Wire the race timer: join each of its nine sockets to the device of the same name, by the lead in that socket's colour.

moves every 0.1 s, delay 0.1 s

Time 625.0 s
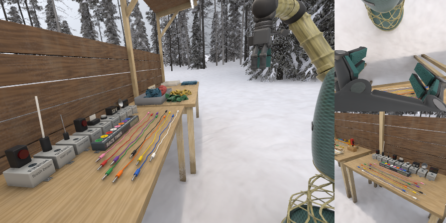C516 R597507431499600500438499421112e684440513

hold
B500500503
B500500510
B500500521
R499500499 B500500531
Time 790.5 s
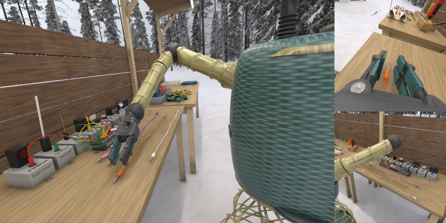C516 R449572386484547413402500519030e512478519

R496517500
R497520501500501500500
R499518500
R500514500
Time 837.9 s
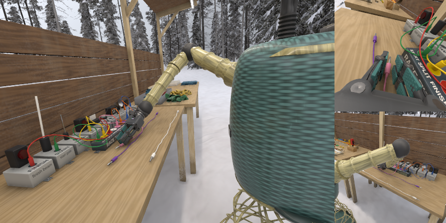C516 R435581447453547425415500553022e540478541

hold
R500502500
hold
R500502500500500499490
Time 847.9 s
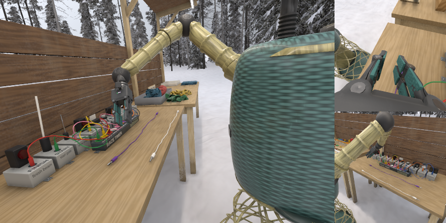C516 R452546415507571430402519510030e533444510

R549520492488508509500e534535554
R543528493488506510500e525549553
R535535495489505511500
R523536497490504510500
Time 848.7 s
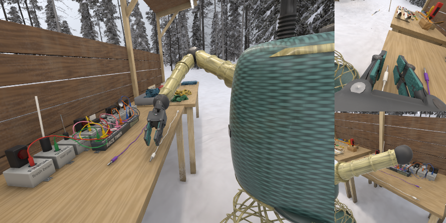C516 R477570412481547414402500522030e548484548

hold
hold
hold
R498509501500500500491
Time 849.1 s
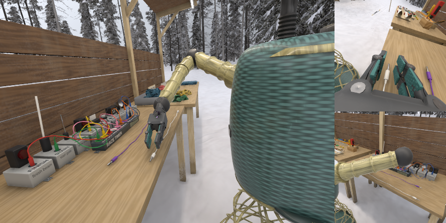C516 R478572412481547414402500521030e547487549

R496517503
R496519503
R498518501
R500514499
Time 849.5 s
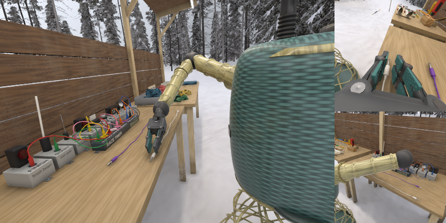C516 R476579413481547414402500521021e545492549

R501510500
R500505500
hold
hold
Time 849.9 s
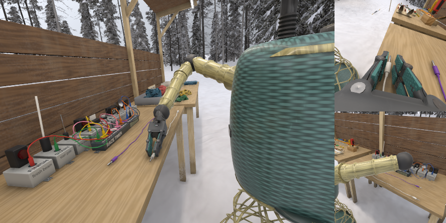C516 R476582413481546414402499521021e544495550

R500502499500501499490
R500502500500501499490
R501502499501500499481
R501502499
hold
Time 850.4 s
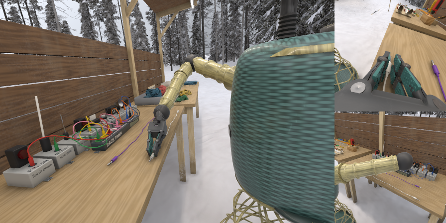C516 R476582413480547414402500522013e544495550

hold
hold
hold
R499491502501500499500
R497478505503500499500e507471493
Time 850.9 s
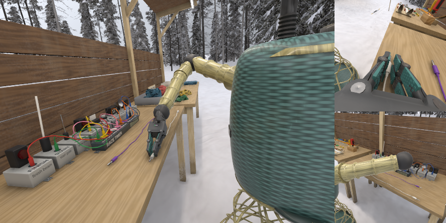C516 R476582413480547414402500522013e544495550

R495466505508499501500e510454488
R494460505511498503500e513445483
R493456506513497503500e515441478
R491453507513497503500e518445477
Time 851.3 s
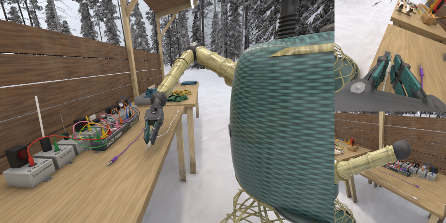C516 R474567416481556420402495520013e548478545

R490451508514496503500e519445473
R488451510515495503500e519445469
R485452514516494504500e518450468
R480454519517493504500e515457470
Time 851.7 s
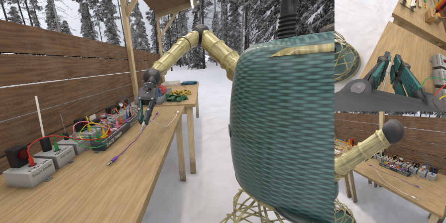C516 R469545420482571432402486512013e557454534

R475461526517492504500e508467473
R472470530516491504500e501476477
R470480533516491504500e495483479
R469489534517491504500e489487480
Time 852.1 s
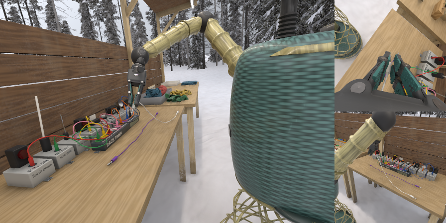C516 R458530432484585449402479495013e562439523

R470495533517490504500
R470497533517490505500
R471498533517490505500
R472498531516490505500e485493484
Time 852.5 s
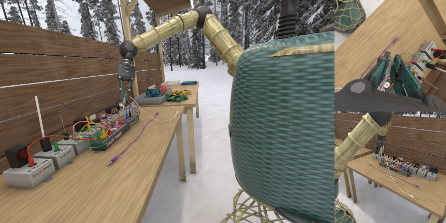C516 R445527447484594469406476475013e557434515

R472499531517490505500e485494485
R473499531517490505500e486494483
R473499530517490505500e486494482
R475501529517491504500e486494482
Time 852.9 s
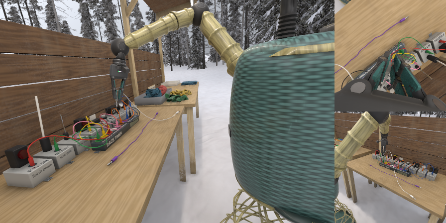C516 R433526461480597490413478456013e551432509

R475506529517491504500
R476512528517491504500
R479522524518491504500
R482531519518492504500e477496474
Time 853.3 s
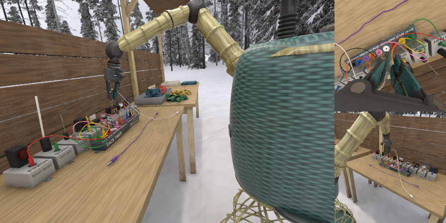C516 R422530473474596511421486440012e544430501

R488540511518492503500e473496467
R493546504517493503500e470494457
R497545500512495502500e471495455
R500540499506498501500e476501468
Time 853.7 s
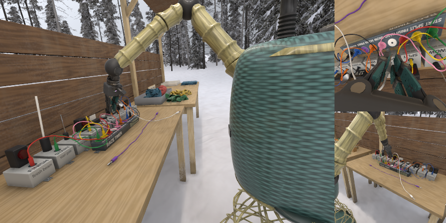C516 R417547477468589531428498430012e533428487

R501532500
R501526500
R500515499
hold
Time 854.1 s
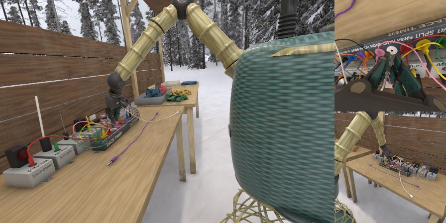C516 R417560477467588533429500430012e525429477

R501500499
R501500500
hold
hold
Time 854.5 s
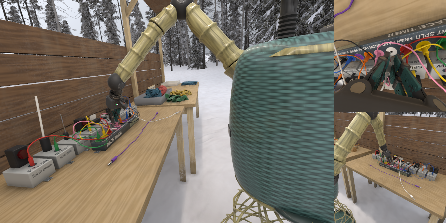C516 R417561477467588533429500430012e524430476

R500501500
R499506500
R499511500
R499512500
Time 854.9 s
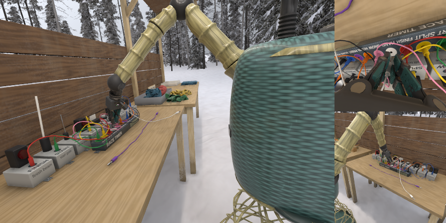C516 R417562477467588533429500430012e523430476

R500510500e494505501
R500508500e495504502
R500508500e495503499
Re497502498
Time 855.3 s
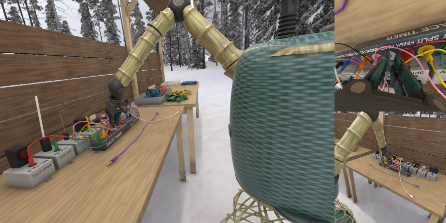C516 R417567477467588533429500430012e521432476

hold
R500500500
hold
R500501500499500499500
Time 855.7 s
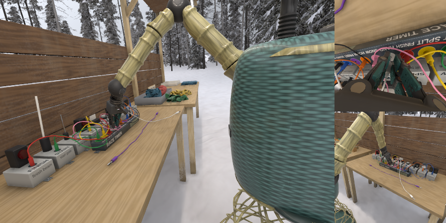C516 R417568477467588533429500430012e520432475

R500504499495500495500
R500508499491500492500
R500510500489499490500
R500510499488499489500
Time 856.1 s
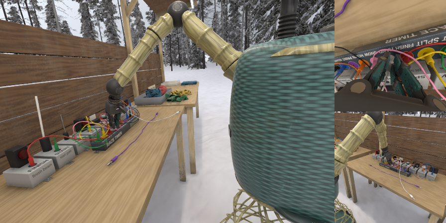C516 R417570478474593526429500430013e519436483

R500510499487500489500
R500514499487500489500
R500517499491499492500
R500518499
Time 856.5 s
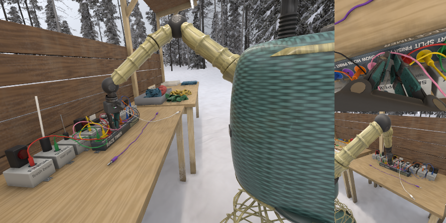C516 R417572478488599512429500430013e519447499

Re494511507
hold
R501516499
hold
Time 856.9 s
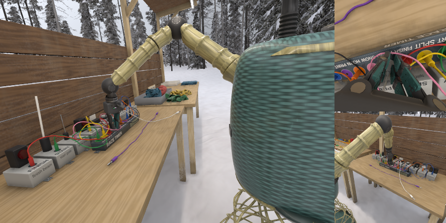C516 R417572478488599512429500430012e518448501

R500514499
R500506499
R500499499
R500497498
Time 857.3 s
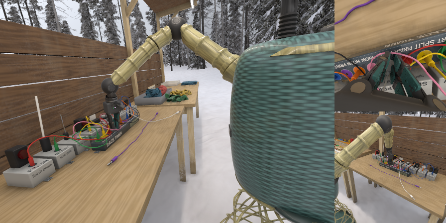C516 R417572478489599511429500429013e518449501

R500497498
hold
hold
R501497498500500500515
hold
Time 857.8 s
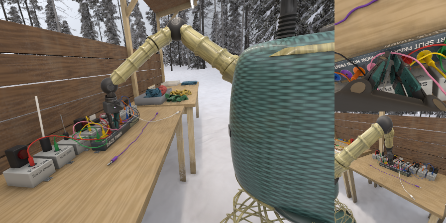C516 R417572478491599510429500429013e518449502

R500498499
hold
hold
hold
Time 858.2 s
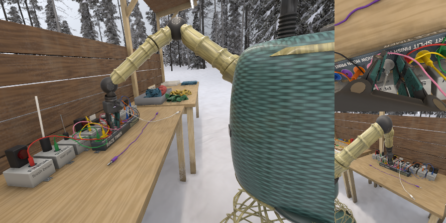C516 R417571478491599510429500429028e518449501

hold
R503489497500500501503
R506476494500500500500e513489500
R509466492502498499500e515486498
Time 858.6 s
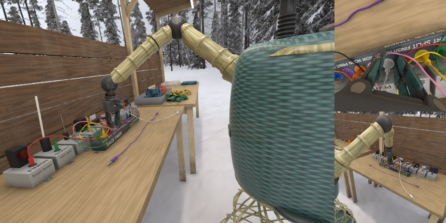C516 R417568477490599510429500429031e520448501

R509463492504496497500e514482492
R512461493507493495500e512480486
R516462496510490492500e511479483
R522465504511488490500e513480485
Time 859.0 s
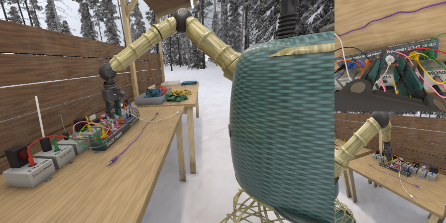C516 R423552474494598517436509424031e526440499

R526471512511488489500e515482490
R531480521511488489500e517486495
R533489527511488489500e517489499
R533497530510488488500e514493502
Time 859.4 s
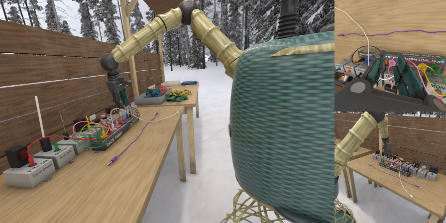C516 R435541481504594533454531417031e533432494

R532502532509488487500e511495504
R532504534509489486500e510497505
R532504535509489486500e509498505
R532504535508489486500e509499506
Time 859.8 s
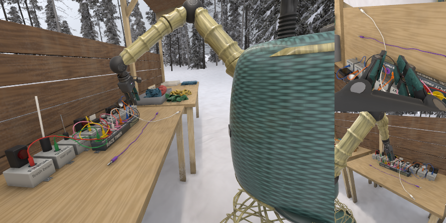C516 R449541495514587547476549416031e539430497

R533504535507489485500e510499507
R534504536506490484500e510500508
R533504536505490484500e510500509
R533505537504490484500e511501510
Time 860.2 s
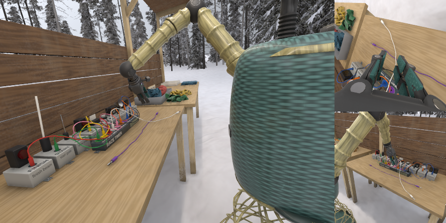C516 R463543511523578558502560420031e545429500

R534504537503490483500e511502510
R534504538502491483500e512503511
R534504538502491483500e512503512
R534505538501491482500e513504513
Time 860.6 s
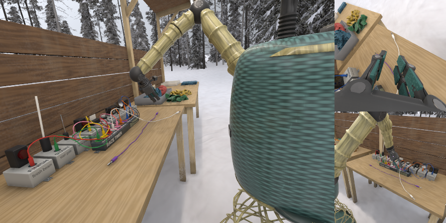C516 R477544528532568565528559424031e551430506

R533504538499492482500e513504513
R533504539498492482500e515504514
R533504538498492483500e515504514
R533505538497492483500e515505513
